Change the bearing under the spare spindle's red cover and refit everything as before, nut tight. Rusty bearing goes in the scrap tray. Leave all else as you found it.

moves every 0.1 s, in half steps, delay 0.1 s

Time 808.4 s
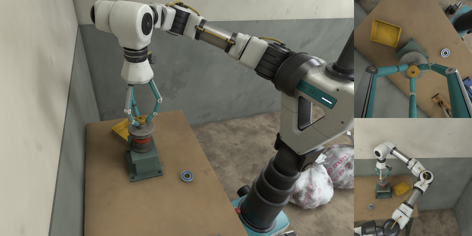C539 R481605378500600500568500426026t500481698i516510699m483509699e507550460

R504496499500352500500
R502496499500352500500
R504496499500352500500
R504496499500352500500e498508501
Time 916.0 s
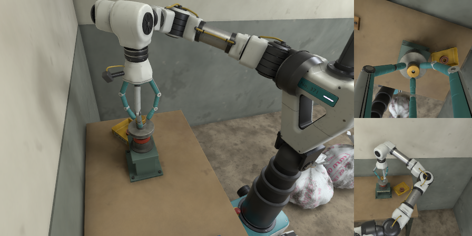C539 R481605378500600500482500598040t500474699i523513699m477513699e507552460

R502496499500352500500e499506502
R502498499500352500500
R502496499500350500500
R502498499500350500500
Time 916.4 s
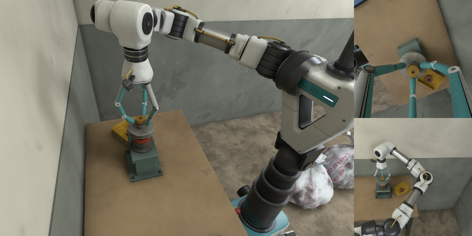C539 R481605378500600500415500553040t500474699i523513699m477513699e506553460

R502498499500352500500
R504498499500352500500e499508502
R504496499500352500500t500504500i496498500m504498500
R502496499500352500500
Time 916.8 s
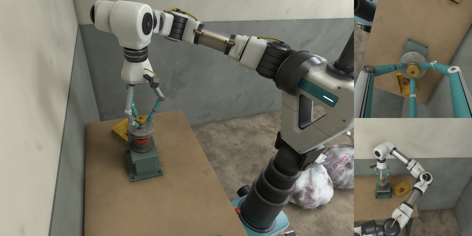C539 R481605378500600500404500472039t500474699i522513699m477513699e506555459

R502498499500402500500t500504500i496498500m504498500
R502500499500490500500t500504500i496498500m504498500
R502498499500576500500i497498500
R504496499499626502500t500502499i496497498m505497498e504490507
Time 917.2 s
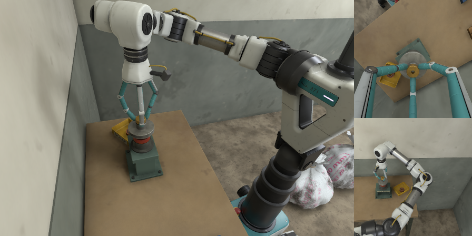C539 R481605378500600500425500434029t500479699i518510699m482511700e506556459

R502498499500644500500t500508497i488493495m512492495
R502498499500646500500t500514495i480490492m519487492
R504496499500648500500t500514496i480491493
R504496499500648500500
